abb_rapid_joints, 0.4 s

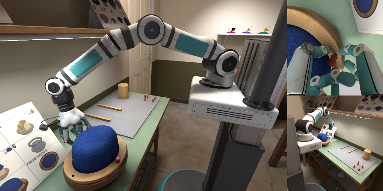R joints -31 63 62 9 65 104, 596 360 909, -22 3 -97, 20 -98 -7, 43, tips 0 -31 147, 28 -9 146, 18 23 146, -17 23 146, 20 6 93. Torso joints 767. Base. Camera 167 740 1349, 30 -86 -40, -94 -34 2
MoveAbsJ [-30.8,63.4,61.7,8.7,65.4,104.4], vmax, fine, tool0;
g_MoveTo 43.2;
Set_thumb [0.0,-31.1,146.9];
Set_index [27.5,-8.9,146.4];
Set_middle [17.8,22.7,145.6];
Set_ring [-17.2,23.0,145.8];
Set_little [19.8,6.5,93.4];
Set_torso [766.6];
Set_base [0.0,0.0,0.0];

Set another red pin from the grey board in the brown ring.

MoveAbsJ [-29.7,59.7,64.9,8.4,65.9,103.6], vmax, fine, tool0;
g_MoveTo 42.9;
Set_thumb [0.0,-31.2,146.8];
Set_index [27.6,-8.9,146.4];
Set_middle [17.6,22.6,145.7];
Set_ring [-17.0,22.9,145.8];
Set_little [18.8,5.9,93.9];
Set_base [-0.1,0.1,0.0];
